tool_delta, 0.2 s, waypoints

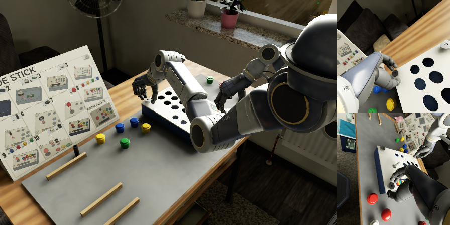R 235 632 824, 0 100 1, -99 0 -15, 32, tips 15 24 124, 24 70 125, 6 71 125, -10 40 63, -22 39 57. L -68 633 886, 1 100 1, 75 0 -67, 32, tips 16 -23 124, 24 -71 125, 6 -70 125, -9 -39 63, -21 -39 57. Base. Camera 715, 1 62 78, 100 -2 0

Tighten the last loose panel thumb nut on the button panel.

R501499501500501454490t500504500i499496500m500491500r500501503l501500502 L499499501501499453490t499495500i500505500m500505500r499499503l500500502 B500500500
